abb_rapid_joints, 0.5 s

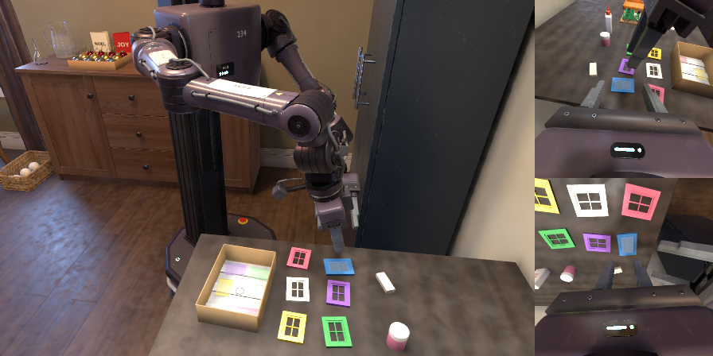R joints 88 22 -86 40 -76 4 62, 695 -199 99, 19 20 -96, -72 69 0, 35. L joints 42 8 -51 75 -23 -29 -138, 654 -137 79, 62 -62 -48, -71 -71 0, 67. Torso joints 662. Camera 1003 -705 609, -60 59 -53, 70 71 0
T_ROB_R: MoveAbsJ [88.1,21.8,-86.4,39.7,-76.1,4.3,61.9], vmax, fine, tool0;
T_ROB_R: g_MoveTo 35.3;
T_ROB_L: MoveAbsJ [41.9,8.5,-51.0,75.3,-23.2,-29.2,-137.8], vmax, fine, tool0;
T_ROB_L: g_MoveTo 67.4;
Set_torso [661.6];

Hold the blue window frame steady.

Stop;
